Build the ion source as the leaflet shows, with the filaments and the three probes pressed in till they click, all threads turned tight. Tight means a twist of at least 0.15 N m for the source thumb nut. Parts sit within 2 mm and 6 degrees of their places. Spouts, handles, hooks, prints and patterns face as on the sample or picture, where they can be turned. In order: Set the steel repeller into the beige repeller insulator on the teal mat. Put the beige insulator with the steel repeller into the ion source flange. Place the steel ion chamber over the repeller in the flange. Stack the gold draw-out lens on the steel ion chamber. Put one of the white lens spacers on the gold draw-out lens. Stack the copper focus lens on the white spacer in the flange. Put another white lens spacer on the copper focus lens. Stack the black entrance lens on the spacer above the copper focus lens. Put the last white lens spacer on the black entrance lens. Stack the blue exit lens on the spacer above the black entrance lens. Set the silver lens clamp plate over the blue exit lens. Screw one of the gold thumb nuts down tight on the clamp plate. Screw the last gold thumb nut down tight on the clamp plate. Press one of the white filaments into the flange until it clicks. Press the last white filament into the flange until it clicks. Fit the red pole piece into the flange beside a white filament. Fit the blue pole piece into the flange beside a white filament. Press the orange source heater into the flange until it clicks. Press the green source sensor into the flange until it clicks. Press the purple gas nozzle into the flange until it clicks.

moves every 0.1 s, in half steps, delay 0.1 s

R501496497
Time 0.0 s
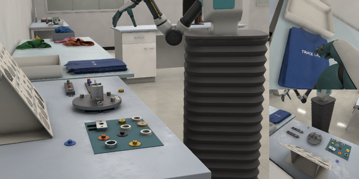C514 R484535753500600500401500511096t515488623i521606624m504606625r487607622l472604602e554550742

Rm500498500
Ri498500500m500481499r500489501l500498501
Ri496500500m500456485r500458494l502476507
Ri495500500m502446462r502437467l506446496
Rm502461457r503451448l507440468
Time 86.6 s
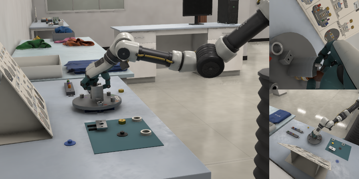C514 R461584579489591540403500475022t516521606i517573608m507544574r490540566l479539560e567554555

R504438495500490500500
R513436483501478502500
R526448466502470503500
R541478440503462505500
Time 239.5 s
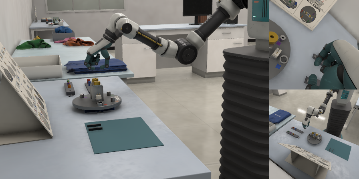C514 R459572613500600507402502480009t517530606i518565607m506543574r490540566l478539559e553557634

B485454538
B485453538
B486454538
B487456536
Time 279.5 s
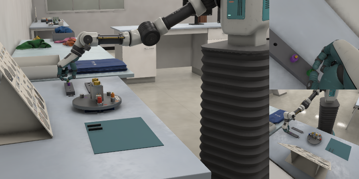C514 R416595663500600500409500459000t517537606i519556608m507544574r490540566l479539560e517541681

Rt500502501
Rt500501499i500497498m500500499r500500499l500500499
Rt500502498m500500497r500500498l500501498
R505496501t501504497i501495497r500500497
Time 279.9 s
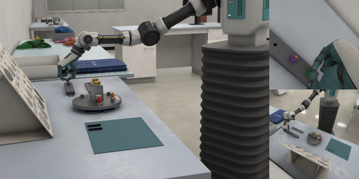C514 R416595663500600500409500459000t517537606i519553608m507544574r490540565l479539559e517540681

Rt501505498m500500497l501501498
Rt501506498m500500497r500500497l501500498
R504494500m500500497r500500497l500500498
R504492500i501495497m500500497r500500497l500500498
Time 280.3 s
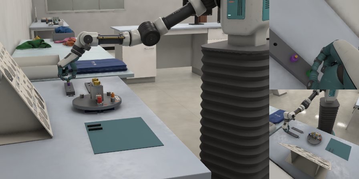C514 R416595663500600500409500459000t518537606i519553608m507544570r490540563l479540557e517541682

R504490500m500500497r500500497l500501498
R504484500m500500497l501501498
R504480500m500500497r500501497l500501498
R504476500
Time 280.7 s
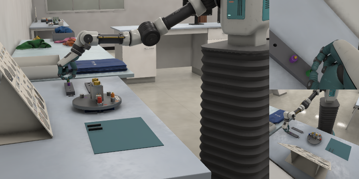C514 R416593663500600500409500458000t518537606i520553608m507544566r490540559l479541554e517541682

R505476501m500501498l500501498
R505474501m500501498r499501499
R504470500500502500500
R512466488500508500500
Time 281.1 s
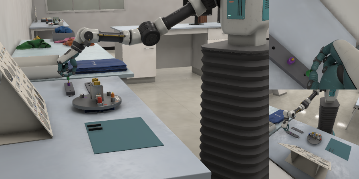C514 R416590663500600500409500459000t518537606i520553608m507545563r490542557l478542551e517541683

R530462468498514501500r500502499
R551470444500520500500
R566478423500524500500t501506497i500494497
R575486411500526500500t501507496i501493496
